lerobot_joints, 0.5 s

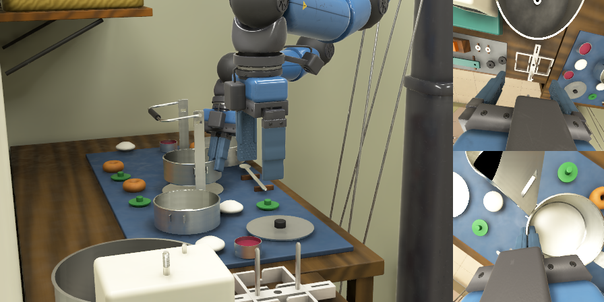R joints -31 2 92 6 -70 -15, 465 41 80, 30 30 -91, 70 -71 0, 6. L joints 38 50 50 0 -100 -38, 567 599 247, 0 0 -100, 0 -100 0, 94. Torso joints 843. Base. Camera 905 1519 523, -29 -92 -26, -95 30 -1
{"right_j1.pos": -30.8, "right_j2.pos": 2.3, "right_j3.pos": 92.0, "right_j4.pos": 6.3, "right_j5.pos": -70.3, "right_j6.pos": -14.8, "right_grip.pos": 7, "left_j1.pos": 38.2, "left_j2.pos": 49.8, "left_j3.pos": 50.5, "left_j4.pos": 0.0, "left_j5.pos": -100.2, "left_j6.pos": -38.2, "left_grip.pos": 100, "t1.pos": 842.8, "forward.pos": 0.0, "left.pos": 0.0, "turn_left.pos": 0.0}

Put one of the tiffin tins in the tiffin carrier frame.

{"right_j1.pos": -31.0, "right_j2.pos": 2.7, "right_j3.pos": 87.1, "right_j4.pos": 6.0, "right_j5.pos": -66.0, "right_j6.pos": -15.1, "right_grip.pos": 22, "left_j1.pos": 38.2, "left_j2.pos": 49.8, "left_j3.pos": 50.5, "left_j4.pos": 0.0, "left_j5.pos": -100.2, "left_j6.pos": -38.2, "left_grip.pos": 100, "t1.pos": 842.8, "forward.pos": 0.2, "left.pos": 0.2, "turn_left.pos": 0.0}
